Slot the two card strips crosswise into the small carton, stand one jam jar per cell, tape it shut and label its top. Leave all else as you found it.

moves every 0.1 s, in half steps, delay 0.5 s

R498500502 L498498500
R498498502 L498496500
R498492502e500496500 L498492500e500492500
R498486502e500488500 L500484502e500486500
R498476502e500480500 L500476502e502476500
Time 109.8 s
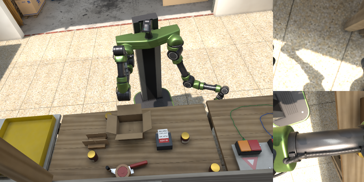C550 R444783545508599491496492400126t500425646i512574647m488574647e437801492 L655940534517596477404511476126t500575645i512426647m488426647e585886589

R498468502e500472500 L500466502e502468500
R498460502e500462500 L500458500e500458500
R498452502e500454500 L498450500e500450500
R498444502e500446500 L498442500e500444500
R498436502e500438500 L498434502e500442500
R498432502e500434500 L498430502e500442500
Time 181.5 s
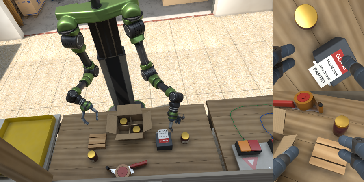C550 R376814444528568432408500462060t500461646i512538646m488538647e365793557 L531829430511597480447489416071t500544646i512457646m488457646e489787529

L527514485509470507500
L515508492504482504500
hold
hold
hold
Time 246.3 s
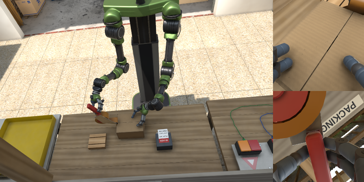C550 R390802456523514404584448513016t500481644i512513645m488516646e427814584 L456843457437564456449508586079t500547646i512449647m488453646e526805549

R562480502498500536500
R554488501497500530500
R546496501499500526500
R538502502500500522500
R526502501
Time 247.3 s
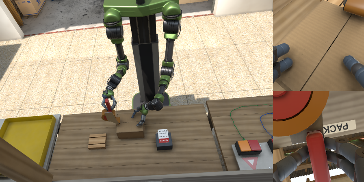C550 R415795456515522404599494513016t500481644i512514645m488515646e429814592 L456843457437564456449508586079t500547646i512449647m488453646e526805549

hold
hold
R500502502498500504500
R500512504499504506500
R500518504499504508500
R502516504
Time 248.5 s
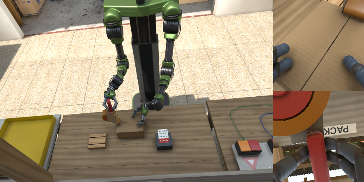C550 R415797457512522403599498512016t500481644i512514645m488515646e429814594 L456843457437564456449508586079t500547646i512449647m488453646e526805549

R528506499502500496500
R528506501
R528504501
R526504501502500498500
R522504502
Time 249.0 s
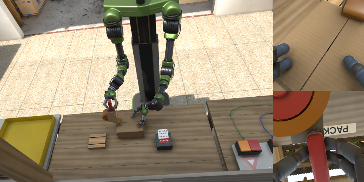C550 R417797457512522403599498512016t500481644i512514645m488515646e429814594 L456843457437564456449508586080t500547646i512449647m488452646e526804548

hold
hold
hold
hold
R522502500 L517494504
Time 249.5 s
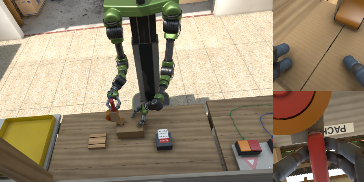C550 R422797457512521403599496512016t500481644i512514645m488515645e428814594 L456843457437564456449508586080t500547646i512449647m488452646e526805549

R542502500 L535476505t500507500i500498500m500494501
R562502500504500502500 L565452504t500510500i500494500m500491501
R573500503 L589430501t500510500i500491500m500491500
R577500505t500525488m500481492 L611424503
R577500505 L621428504t500496500i500504500m500504500
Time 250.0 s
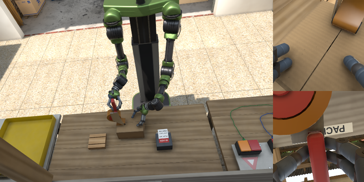C550 R424797457512522403599495512016t500481644i512514645m488515645e428814594 L456843457437564456449508586080t500547646i512449647m488452646e526805549

R575500503 L627436508500494500500t500489500i500511500m500511500
R574500501 L632444511502488500500m500511500
R574500501 L634452517502476502500t500489500i500511500m500511500
R575500503 L635460523504468502500t500489500i500511500m500511500
R575500505 L635472529504458502500t500489500i500511500m500512500
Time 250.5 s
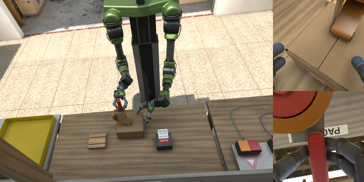C550 R436798457512523403599495511016t500481644i512514645m488514645e427814592 L471833457437564456449508586102t500560646i512441647m488441647e531806551

R575500505 L636476533504452502500t500489500i500512500m500512500
R575500503 L636480535504448502500t500488500i500512500m500512500
R575500503 L636482535504446504500t500497499i500502499m500502499
R574500501501500506500 L636484535506446503500t500488497i500509498m500509498
R572498501501500510500 L636484535506444501500t500497499i500502499m500502499
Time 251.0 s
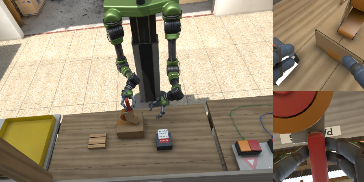C550 R451798457512523403599495511016t500481644i512514646m488514645e428814587 L497823460443565450438507578069t500543646i512457647m488458647e539809556

R572494501500500522500 L634482535506444501500t500488498i500510499m500510499
R573496503501498532500 L634482535504444502500t500501501i500501501m500501501
R573494505502498540500 L630482533504446502500t500494499i500505500m500505500
R573494505500498544500 L626484532504450502500t500505501i500498501m500497501
R575496505501498546500 L607486528504456502500t500504501
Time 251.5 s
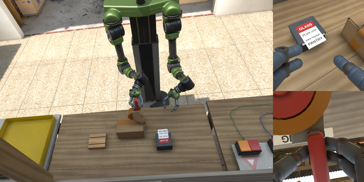C550 R467798457511524404599497511016t500482644i512514646m488515646e433814580 L528819466465566434413502549040t500528644i512471646m488471646e543813573

R575498503501498546500 L583490522504466502500
R573504503501500546500 L550492515502478500500
R569512503501500546500
R567522504501500546500
R563530504500498544500 L500498502
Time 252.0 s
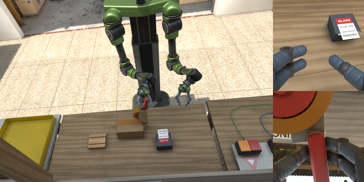C550 R480798457506527404597519512016t500482644i512515646m488515646e438813575 L552817472487568428402500518035t500526644i512474646m488474646e543814580

R561538504500498544500i500482493
R561540504498498544500
R561542504498500544500
R561540504498500544500
R561540504500500544500
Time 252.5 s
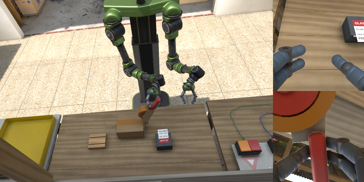C550 R494800457498528404587548512016t500482644i512515646m488515646e447811570 L561816474496569428400499506040t500529645i512472647m488472647e543814582

R557542504500500544500
R553546503500500544500t500523489i500480491
R545552504500498544500
R538560502500498544500
R532564503500498542500
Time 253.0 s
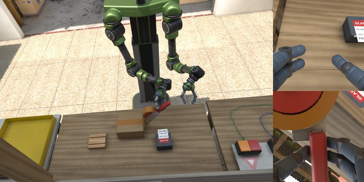C550 R506809457490525404569571512016t500483644i512516646m488515646e455808566 L561816474496569428400500506040t500529645i512472647m488472647e543814582

R530566503500500542500
R526566503500500540500
R524558502500500538500
R518548502499500532500
R512530503500500522500
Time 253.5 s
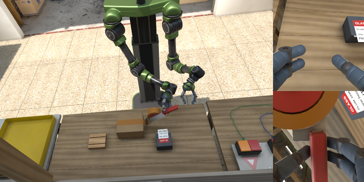C550 R516819458483521404545588512016t500483644i512516646m488515646e463804562 L561816474496569428400500506040t500529645i512472647m488472647e543814582

hold
hold
hold
hold
hold
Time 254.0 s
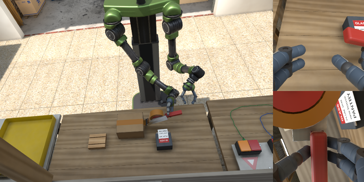C550 R522832458478516404522597511016t500483644i512517646m488515646e475796556 L561816474496569428400500506040t500529645i512472647m488472647e543814582

hold
hold
R494496503 L496498502
hold
hold
hold
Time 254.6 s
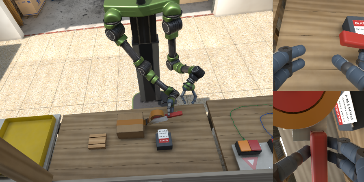C550 R522833458478516404519597511016t500483644i512517646m488515646e478793553 L561816474496569428400500506040t500529645i512472647m488472647e543814582

R496496502
hold
hold
L496496502
R498494502e490520505 Le503510494
Re481538512 Le505520489
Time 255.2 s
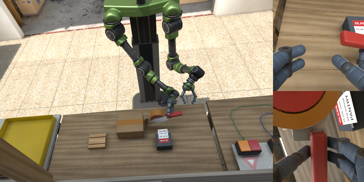C550 R522833458478516404519597511016t500483644i512517646m488515646e477794554 L560816474496569428400500506040t500529645i512472647m488472647e543814582

Ri500478491m500481492e472558519 Le508532483
R498496502e472564519 Le510538481
Re473564517 Le512540479
R496496502498500504500e479556514 L498498502e510536479
R496498502e485544510 Le508530483
Re492526505
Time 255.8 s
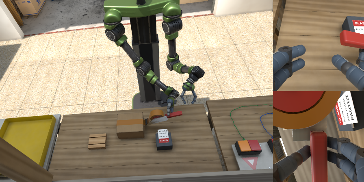C550 R522833458478516404519597511016t500483644i512517646m488515646e476796555 L560816474496569428400500506040t500529645i512472647m488472647e543815582

hold
hold
hold
R494500503501498506500
R488504501501496510500
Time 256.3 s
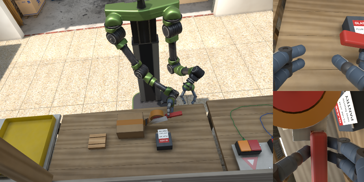C550 R522833458478516404519598511016t500483644i512517646m488515646e471808558 L560816474496569428400500506040t500529645i512472647m488472647e545822578

R484504502499496512500
R482500502499498514500
R486498501499500514500
R490498503499500514500
R494496503499500512500
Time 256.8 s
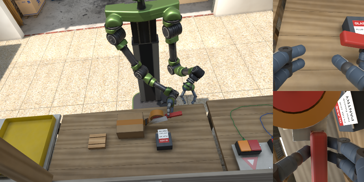C550 R521833458478515404518598511016t500483644i512517646m488515646e470810559 L560816474496569428400500506040t500529645i512472647m488472647e545824577

R496498502t500522490i500478490
hold
hold
hold
R496498502499498508500
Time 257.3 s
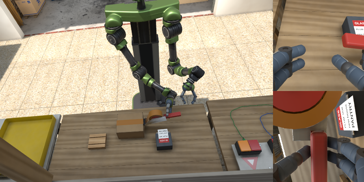C550 R519834457478514403510599512016t500483644i512517646m488515646e467812560 L560816474496569428400500506040t500529645i512472647m488472647e545824577

R494500503499498512500
R494500503498498516500
R494502503498498516500
R494502503499498514500i500476489m500483493
R494502503
R494508503
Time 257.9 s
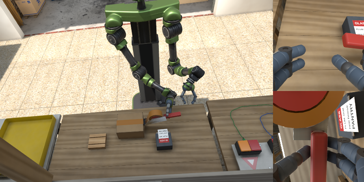C550 R519834457478513403507599511016t500483644i512517646m488514646e467812560 L560816474496569428400500506040t500529645i512472647m488472647e545824577

R494516503
R492524503
R494528503
R494528503
R494528501
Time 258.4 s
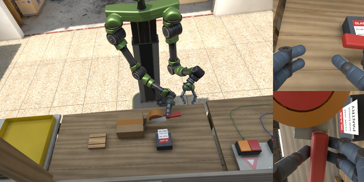C550 R519834457479510403500599511016t500482644i512518646m488514645e466813560 L560816474496569428400500506040t500529645i512472647m488472647e545824577

R494528501
R494526503
R494518503
R494510503
hold
